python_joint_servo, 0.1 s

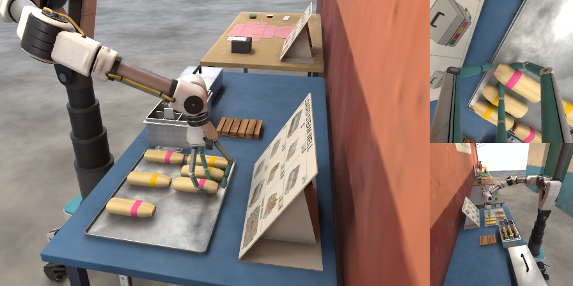R joints 85 33 -114 65 -86 54 18, 668 -189 29, 17 4 -98, -95 -25 -17, 51, tips 0 -30 199, 28 16 200, -28 17 200. Torso joints 429. Base. Camera 1107 -1009 689, -41 77 -49, 89 46 -1
arm.servo_j([1.489, 0.581, -1.989, 1.133, -1.507, 0.949, 0.317])
arm.gripper.move(0.051)
arm.move_thumb(0.000, -0.030, 0.199)
arm.move_index(0.028, 0.016, 0.200)
arm.move_middle(-0.028, 0.017, 0.200)
torso.move(0.429)
base.move(0.000, 0.000, 0.000)

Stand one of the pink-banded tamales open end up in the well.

arm.servo_j([1.536, 0.602, -1.981, 1.175, -1.503, 0.990, 0.330])
arm.gripper.move(0.036)
arm.move_thumb(0.000, -0.030, 0.200)
arm.move_index(0.023, 0.016, 0.199)
arm.move_middle(-0.023, 0.016, 0.200)
